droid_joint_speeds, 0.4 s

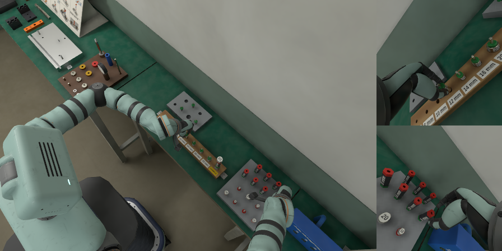R joints -56 144 37 82 120 -23 29, 600 -403 902, 0 0 -100, 100 0 0, 19, tips 13 17 104, 13 61 105, 5 37 63. L joints 78 33 -65 99 70 -104 111, 554 15 855, 0 0 -100, -100 1 0, 3, tips 13 -27 104, 14 -47 106, 6 -38 54. Torso joints 188. Base. Camera 245 -327 1836, 31 33 -89, 72 -69 0

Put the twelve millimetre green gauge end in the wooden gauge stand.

[0.00, 0.00, 0.00, 0.00, 0.00, 0.00, 0.00, 0.76, 0.000, 0.000, 0.000, 0.000, 0.000, 0.000, 0.000, 0.000, 0.000, -0.01, 0.00, -0.01, -0.01, -0.02, 0.02, -0.01, 1.00, 0.000, 0.000, 0.000, 0.000, 0.000, 0.000, 0.000, 0.000, 0.000, 0.000, 0.000, 0.000, 0.000]
